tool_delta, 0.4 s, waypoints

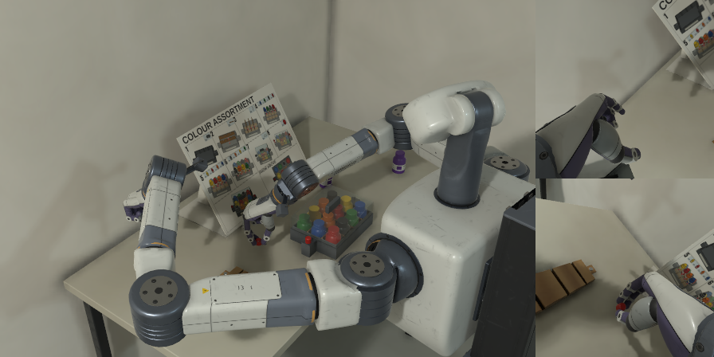R -42 1001 1240, 0 100 0, -96 0 27, 7, tips 15 34 124, 24 57 126, 6 56 125, -10 41 58, -22 41 52. L -278 861 1119, 0 100 0, 68 0 -73, 47, tips 15 -4 125, 15 -90 126, 6 -43 74, -10 -40 66, -21 -39 60. Base. Camera 1833, -1 55 84, 100 2 0

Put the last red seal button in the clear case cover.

R446468446500500511493t500507498i499495498m499496498r500502499l501499501 L500500500500500500501t500500500i500499500m500500500r500500500l500500500 B500501500
